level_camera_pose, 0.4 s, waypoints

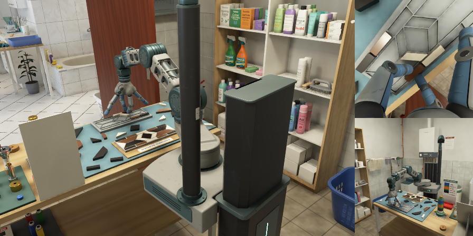R -289 617 1463, -3 100 -2, -58 0 81, 13, tips 0 -16 157, 117 0 144, 0 17 158, -119 0 142. Base. Camera 1510, -1 42 91, 100 3 0
R428654616497600498442500581013t500500500i500500500m500500500r500500500 B500500500

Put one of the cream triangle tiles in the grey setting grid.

R428654616497600498442500581022t500496500i504500497m500504500r498500498
